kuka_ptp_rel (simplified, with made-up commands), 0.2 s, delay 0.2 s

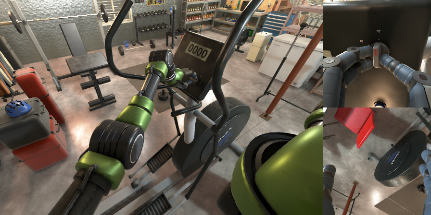R joints 85 84 65 -29 -112 -155, 96 -877 1580, 1 -6 -100, 62 78 -4, 126, tips 0 -75 146, 12 74 147, -12 74 147. L joints -47 80 28 14 -82 -42, 593 -486 1423, 7 -93 -36, 10 36 -93, 9, tips 0 12 144, 12 -15 147, -12 -13 146. Torso joints 785. Camera 106 -47 1799, 66 -36 -66, -49 -87 0

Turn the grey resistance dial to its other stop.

R: PTP_REL {A1 0.02, A2 0.00, A3 0.05, A4 0.00, A5 -0.03, A6 -0.03}
L: PTP_REL {A1 0.42, A2 -2.36, A3 5.80, A4 0.10, A5 -3.43, A6 0.46}
L: GRIP(43.7)
L: SET_thumb({thumb_x 0.0, thumb_y 20.0, thumb_z 0.0})
L: SET_index({index_x 0.0, index_y -12.4, index_z -0.1})
L: SET_middle({middle_x 0.0, middle_y -13.6, middle_z -0.1})
